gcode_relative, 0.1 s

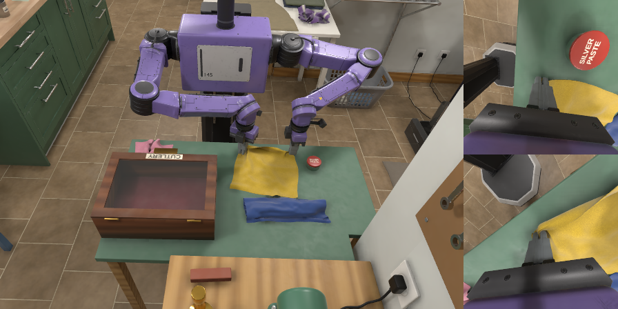R 333 81 21, 1 0 -100, 41 91 0, 2. L 331 276 22, 0 0 -100, 100 0 0, 2. Base. Camera 1200 9 931, -68 2 -73, -1 100 4

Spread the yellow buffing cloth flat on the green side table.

T1 G91 G1 X0.1 Y0.2 Z5.8 A-0.3 B0.1 C-0.6 S4.1
T2 G91 G1 X0.5 Y-0.2 Z4.6 A0.0 B0.0 C0.0 S3.6
